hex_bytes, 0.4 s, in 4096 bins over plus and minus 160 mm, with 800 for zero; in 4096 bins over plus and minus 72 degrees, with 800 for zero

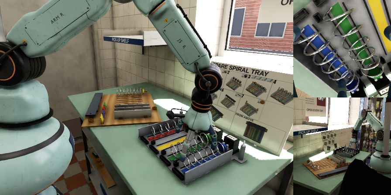R 155 379 548, -8 99 15, 53 -9 84, 142, tips 0 -79 146, 69 40 146, -68 39 147. Base. Camera 451, 0 35 94, 100 0 0

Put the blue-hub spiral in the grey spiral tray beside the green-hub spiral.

80181084C80080080006F8008208008008008008287E7801800800800
